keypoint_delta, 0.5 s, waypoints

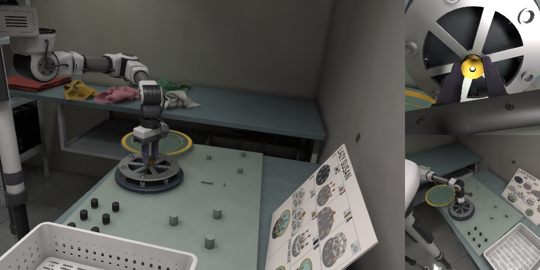R -145 497 1025, 0 100 0, -61 0 -79, 29. Base. Camera 579, 2 36 93, 100 -7 0

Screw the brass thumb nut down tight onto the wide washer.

R500500501489500459509500540 B500500500
